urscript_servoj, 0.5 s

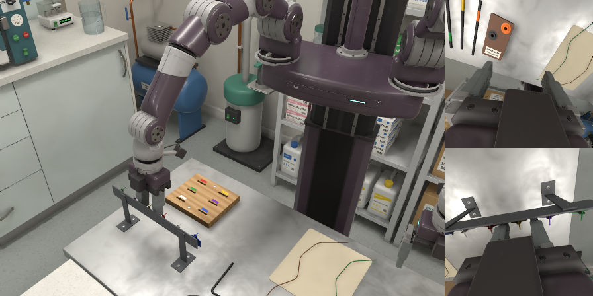R joints 13 55 31 54 1 35 -3, 566 -302 88, 10 -2 -99, -18 -98 0, 40. L joints 16 43 22 80 0 34 -16, 495 312 145, 0 0 -100, 0 -100 0, 94. Torso joints 881. Base. Camera 1103 186 781, -71 -38 -59, -47 88 0
servoj([0.2242, 0.9534, 0.5353, 0.9465, 0.0127, 0.6023, -0.0511]) # right
rq_move(145) # right
servoj([0.2769, 0.7574, 0.3897, 1.3937, 0.0010, 0.6003, -0.2778]) # left
rq_move(0) # left
set_torso([0.881])
set_base([0.000, 0.000, 0.0000])

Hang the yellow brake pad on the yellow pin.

servoj([0.2265, 0.8741, 0.5925, 1.0278, 0.0146, 0.5423, -0.0554]) # right
servoj([0.2773, 0.7561, 0.3903, 1.3951, 0.0013, 0.5995, -0.2783]) # left
set_base([0.000, 0.000, -0.0001])
